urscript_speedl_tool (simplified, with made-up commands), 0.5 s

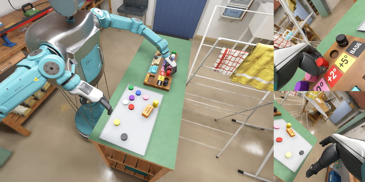R -143 490 307, 0 100 0, 95 0 -32, 96, tips 15 -12 123, 21 106 124, 4 106 125. L 286 746 797, -1 100 -2, -87 0 49, 28, tips 15 -25 124, 24 -68 126, 6 -67 125. Base. Camera 797, 3 78 63, 100 -4 0

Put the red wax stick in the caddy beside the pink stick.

right: speedl(in_tool([0.000, 0.000, 0.000, 0.00, 0.00, 0.00]), a=5)
right: rq_move(0)
right: set_thumb([0.000, 0.000, 0.000])
right: set_index([0.000, 0.000, 0.000])
right: set_middle([0.000, 0.000, 0.000])
left: speedl(in_tool([0.000, 0.000, -0.002, 0.00, 0.00, 0.00]), a=5)
left: rq_move(149)
left: set_thumb([-0.004, 0.053, 0.011])
left: set_index([0.003, -0.038, 0.006])
left: set_middle([0.000, -0.030, 0.007])
set_base([0.000, 0.000, 0.000])
